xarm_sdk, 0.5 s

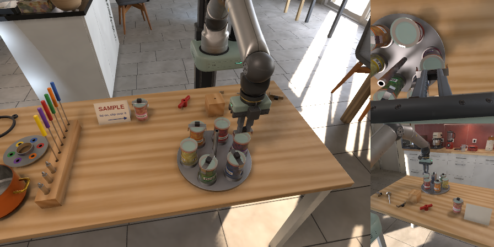R 695 -67 145, 0 0 -100, 0 100 0, 17. Base. Camera 1168 -326 667, -71 10 -70, 15 99 -2
arm.set_servo_cartesian([694.6, -67.1, 144.6, 180.0, 0.0, 179.8])
arm.set_gripper_position(130)
base.move(0.0, 0.0, 0.0)

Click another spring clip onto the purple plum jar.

arm.set_servo_cartesian([694.5, -67.1, 135.8, 180.0, 0.0, 179.8])
arm.set_gripper_position(60)
base.move(0.0, -0.2, 0.0)
